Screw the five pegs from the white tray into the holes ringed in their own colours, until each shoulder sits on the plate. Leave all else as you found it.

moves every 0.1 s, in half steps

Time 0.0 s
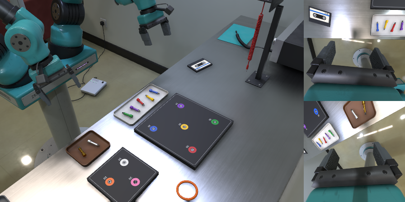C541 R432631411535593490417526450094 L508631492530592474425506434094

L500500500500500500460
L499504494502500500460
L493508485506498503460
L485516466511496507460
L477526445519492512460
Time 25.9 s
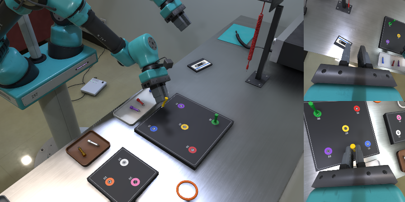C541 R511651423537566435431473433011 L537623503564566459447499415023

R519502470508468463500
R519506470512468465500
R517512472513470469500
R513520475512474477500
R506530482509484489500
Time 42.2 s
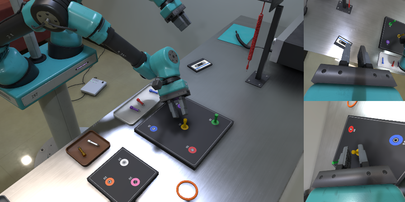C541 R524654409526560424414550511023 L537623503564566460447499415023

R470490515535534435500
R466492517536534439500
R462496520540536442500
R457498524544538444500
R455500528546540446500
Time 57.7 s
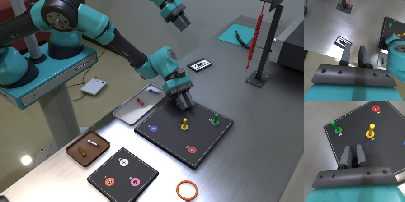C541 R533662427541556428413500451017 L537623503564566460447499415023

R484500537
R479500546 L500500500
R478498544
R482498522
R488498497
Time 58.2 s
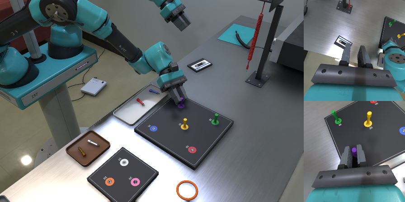C541 R528662435541556428413500450017 L537623503564566460447499415023

R501500474
R514500465 L500500500
R520502458
R520502460
R518500478
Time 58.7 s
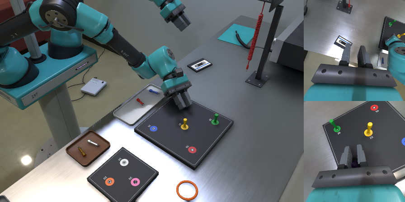C541 R532662427541556428413500450017 L537623503564566460447499415023

R512500501
R500500524
R486500535
R480500542
R478500540 L500500500
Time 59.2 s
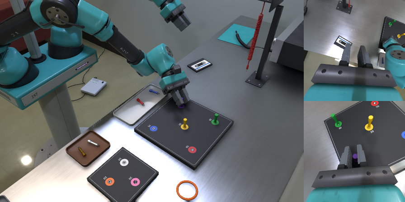C541 R529662434541556428413500450017 L537623503564566460447499415023

R482498524
R489498507
R494500497
L500500500
R500500500
hold
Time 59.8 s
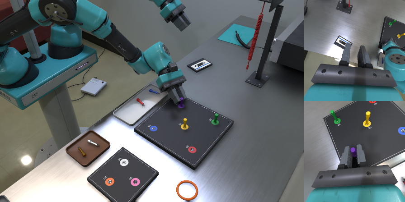C541 R527662435541556428413500450017 L537623503564566460447499415023

R500500500500500500483
R502500498
R504500496
hold
R505500494500502500500
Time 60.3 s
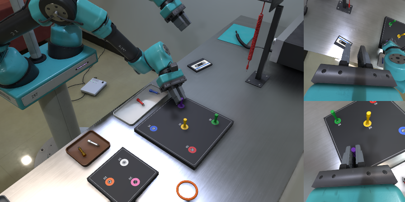C541 R528662436541556428413500450011 L537623503564566460447499415023

R505500494500514500500
R503500494500526500500
R503500494500532500500
R501500494500534498500
R500500496500534498500
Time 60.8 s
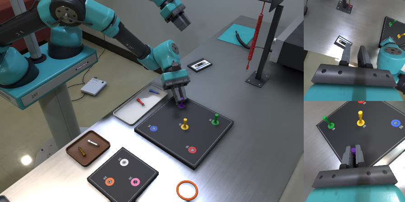C541 R528662435522556420404500473011 L537623503564566460447499415023

R500500496500532500512
R500500496500520500500
hold
hold
R500500502
L500500500
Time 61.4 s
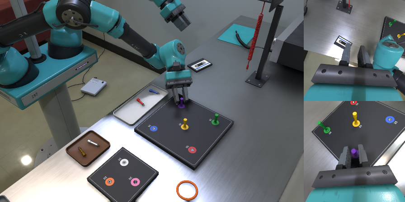C541 R528662435513556418401500485023 L537623503564566460447499415023

hold
hold
R500492500500502496500
R500486500503504488500
R498484504509510473500
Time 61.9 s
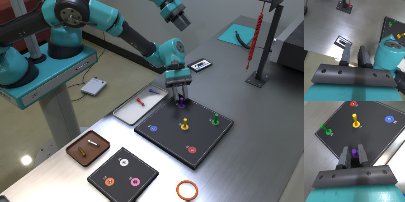C541 R528660435515557419401507487023 L537623503564566460447499415023

R495490506514518457500
R495492510521524446500
R493494513528528438500
R488494515532532437500
R486494517534534439500
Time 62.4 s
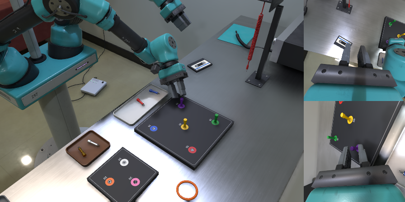C541 R526658438526563427416552515023 L537623503564566460447499415023

R484496519538534441500
R480496522540536444500
R476498524544538446500
R475500526545538450500
R471500525547542454500
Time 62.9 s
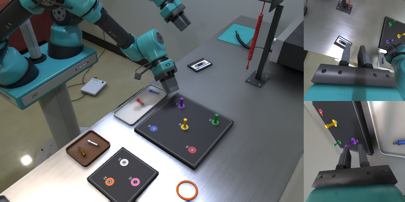C541 R520657444539571442463570561023 L537623503564566460447499415023

R469500527548544459500
R467500529550544461500
R465500531552544463500
R461502532554546467500
R458502534553548471500
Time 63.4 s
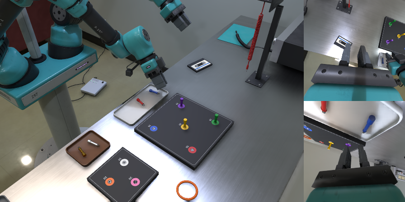C541 R509657453546580462522531592023 L537623503564566460447499415023

R458502534548544479500
R463504528542538484500
R474508520531528491500
R485510511519516496500
R493508505508508499500
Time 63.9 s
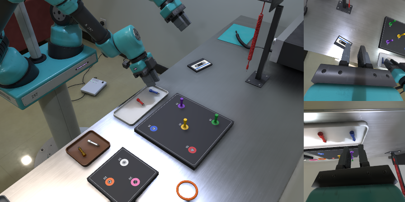C541 R502659459546585474548501588023 L537623503564566460447499415023

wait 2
R500500500
hold
R500508500
R502518500
R502526500500498500500
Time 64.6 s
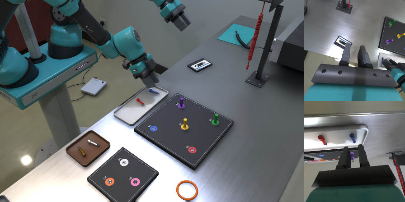C541 R502661459546585474549500587023 L537623503564566460447499415023

R502528498
R500526498
R500522500
R500514502
R500508500
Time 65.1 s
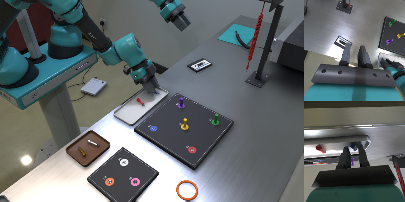C541 R502667459546585474548500588023 L537623503564566460447499415023

hold
R500502500
R500500500500500500477
R500500500
hold
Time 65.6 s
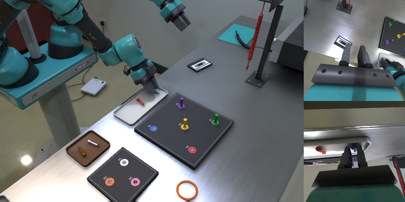C541 R502668459546585474548500588012 L537623503564566460447499415023

hold
hold
hold
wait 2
R500488500500500498500
R500472496500502496500
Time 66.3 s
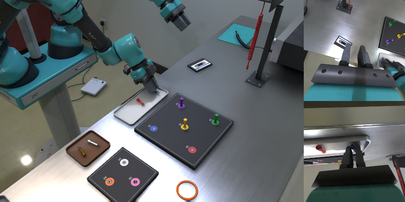C541 R502666459547584474548500588011 L537623503564566460447499415023

R496458481504514498500
R492454463508530501500
R487462444514544505500
R483472432519556510500
R479482430527560511500
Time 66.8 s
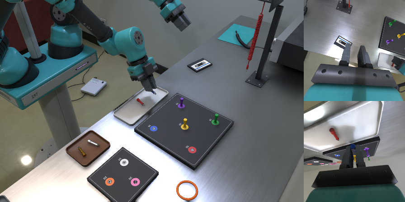C541 R500657448536589471572493569011 L537623503564566460447499415023

R479486430531562509500
R480490434537562508500
R480492434544562504500
R482492436550560501500
R484492438553558497500
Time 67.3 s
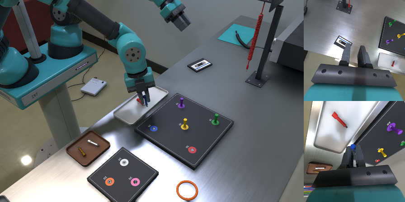C541 R494654428519598496598481508011 L537623503564566460447499415023

R488494439557558494500
R488494441559556490500
R490494441562552484500
R492494441562550480500
R492498439562550478500
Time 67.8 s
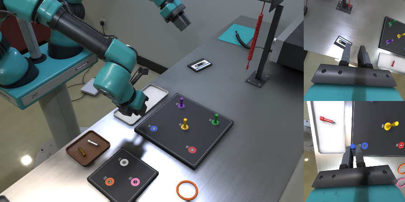C541 R492652413536587532587481454011 L537623503564566460447499415023

R494498441561548476500
R494502443557544477500
R493508447550540479500
R496518463536528485500
R496528481519514494500
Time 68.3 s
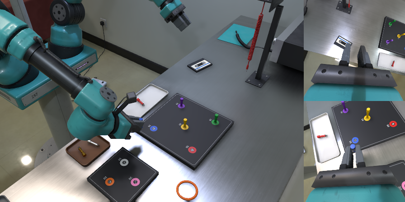C541 R491654399566558548560498420011 L537623503564566460447499415023

R498522496508504499500
hold
R500502500500500500500
hold
R502500502
R511500509
R522504516
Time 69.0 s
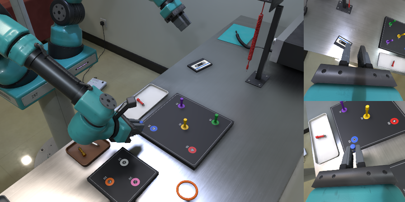C541 R491656399567556549558500419011 L537623503564566460447499415023

R534508525
R541512530500500498500
R536514526
R526514519
R513512509
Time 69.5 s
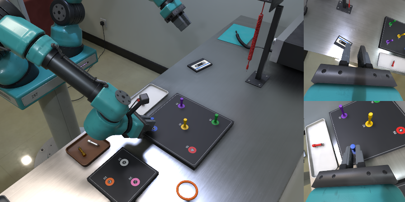C541 R500660406568555549559500419011 L537623503564566460447499415023

R504510502
R500510500
R500510500502502500500
R500508500502512498500
R500506502500526500500
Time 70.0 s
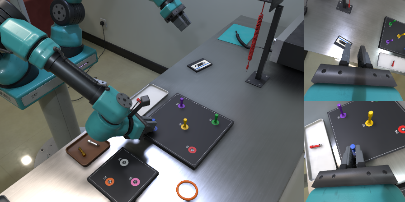C541 R501661406569554548557500418011 L537623503564566460447499415023

R500506502500534502500
R500506502500534502500
R500506502500534502500
R500504502500536502500
R500504502500536502500
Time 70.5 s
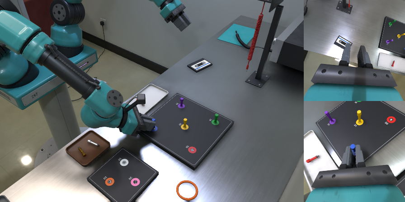C541 R501662407581554522526500404011 L537623503564566460447499415023

R500504502500534502500
R500504502500522502500
hold
hold
R500500502
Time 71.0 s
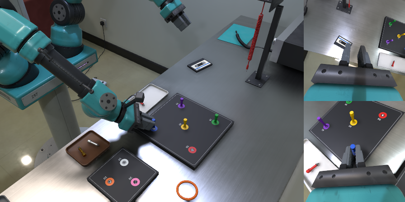C541 R500662407584554508510500401011 L537623503564566460447499415023

R500496502
hold
hold
R500498502500500500510
R500500502500500500506
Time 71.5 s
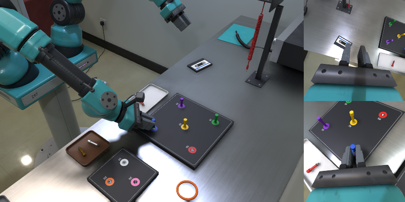C541 R500662407583555508510500400016 L537623503564566460447499415023

R500502500
hold
hold
hold
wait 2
R526500497
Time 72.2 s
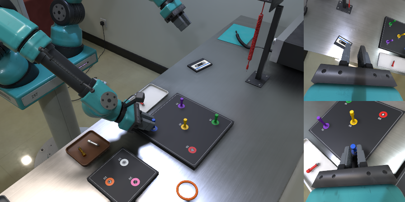C541 R501662407583555508510500400017 L537623503564566460447499415023

R553500495
R562502500
R556500502
R531500509
R503500514
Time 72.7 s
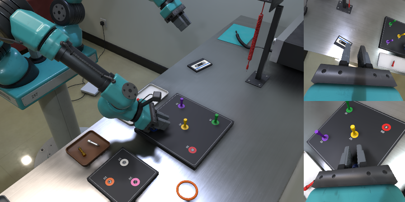C541 R513662408583555508510500401017 L537623503564566460447499415023

R473500511
R456500502
R444500498
R446500497
R469500491
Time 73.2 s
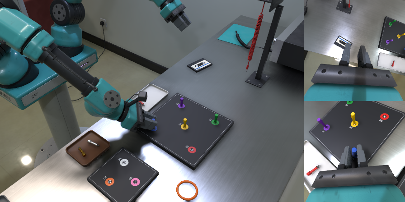C541 R501662408583555508510500400017 L537623503564566460447499415023

R500500484
R527500489
R546500499
R556500502
R552500501 L502500500
